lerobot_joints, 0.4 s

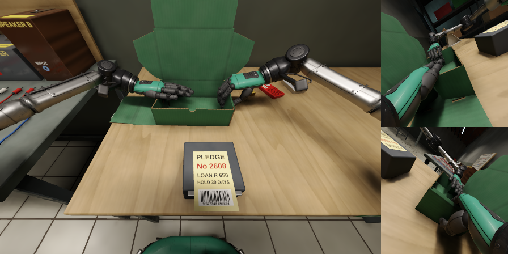R joints 92 49 -69 81 128 -70 -69, 596 -132 31, 0 33 -94, 0 94 33, 8, tips 15 39 122, 19 62 125, 4 63 125, -12 63 121, -28 65 109. L joints 96 44 -81 75 144 -64 -69, 592 81 12, -15 -46 -88, -11 89 -44, 27, tips 50 -106 74, 27 -143 97, 4 -153 102, -18 -145 98, -40 -123 85. Torso joints 95. Base. Head 0 30. Camera 235 0 332, 65 0 -76, 0 -100 0
{"right_j1.pos": 92.3, "right_j2.pos": 49.4, "right_j3.pos": -68.8, "right_j4.pos": 80.6, "right_j5.pos": 128.4, "right_j6.pos": -69.9, "right_j7.pos": -68.5, "right_grip.pos": 9, "right_thumb_x.pos": 15.4, "right_thumb_y.pos": 38.9, "right_thumb_z.pos": 121.7, "right_index_x.pos": 19.5, "right_index_y.pos": 62.1, "right_index_z.pos": 125.4, "right_middle_x.pos": 4.0, "right_middle_y.pos": 62.6, "right_middle_z.pos": 125.0, "right_ring_x.pos": -12.1, "right_ring_y.pos": 63.4, "right_ring_z.pos": 121.4, "right_little_x.pos": -27.6, "right_little_y.pos": 65.3, "right_little_z.pos": 109.2, "left_j1.pos": 96.0, "left_j2.pos": 44.2, "left_j3.pos": -81.3, "left_j4.pos": 75.0, "left_j5.pos": 143.9, "left_j6.pos": -64.4, "left_j7.pos": -69.3, "left_grip.pos": 28, "left_thumb_x.pos": 49.9, "left_thumb_y.pos": -105.8, "left_thumb_z.pos": 74.0, "left_index_x.pos": 27.0, "left_index_y.pos": -143.4, "left_index_z.pos": 97.2, "left_middle_x.pos": 3.9, "left_middle_y.pos": -152.9, "left_middle_z.pos": 102.2, "left_ring_x.pos": -17.5, "left_ring_y.pos": -144.7, "left_ring_z.pos": 97.5, "left_little_x.pos": -40.0, "left_little_y.pos": -122.7, "left_little_z.pos": 85.0, "t1.pos": 95.0, "forward.pos": 0.0, "left.pos": 0.0, "turn_left.pos": 0.0, "pan.pos": 0.0, "tilt.pos": 29.7}

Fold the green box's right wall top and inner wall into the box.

{"right_j1.pos": 91.8, "right_j2.pos": 49.7, "right_j3.pos": -68.1, "right_j4.pos": 80.4, "right_j5.pos": 129.4, "right_j6.pos": -69.1, "right_j7.pos": -68.7, "right_grip.pos": 0, "right_thumb_x.pos": 19.4, "right_thumb_y.pos": 68.8, "right_thumb_z.pos": 105.6, "right_index_x.pos": 19.9, "right_index_y.pos": 37.9, "right_index_z.pos": 114.4, "right_middle_x.pos": 4.4, "right_middle_y.pos": 52.4, "right_middle_z.pos": 120.1, "right_ring_x.pos": -12.1, "right_ring_y.pos": 57.5, "right_ring_z.pos": 119.4, "right_little_x.pos": -27.6, "right_little_y.pos": 61.3, "right_little_z.pos": 108.2, "left_j1.pos": 94.2, "left_j2.pos": 43.3, "left_j3.pos": -81.6, "left_j4.pos": 73.2, "left_j5.pos": 144.9, "left_j6.pos": -65.1, "left_j7.pos": -70.1, "left_grip.pos": 29, "left_thumb_x.pos": 51.2, "left_thumb_y.pos": -105.3, "left_thumb_z.pos": 74.2, "left_index_x.pos": 27.1, "left_index_y.pos": -143.3, "left_index_z.pos": 97.2, "left_middle_x.pos": 3.9, "left_middle_y.pos": -153.0, "left_middle_z.pos": 102.0, "left_ring_x.pos": -17.6, "left_ring_y.pos": -144.8, "left_ring_z.pos": 97.4, "left_little_x.pos": -40.1, "left_little_y.pos": -122.2, "left_little_z.pos": 85.6, "t1.pos": 94.0, "forward.pos": 0.1, "left.pos": -0.1, "turn_left.pos": 0.0, "pan.pos": 0.0, "tilt.pos": 29.7}
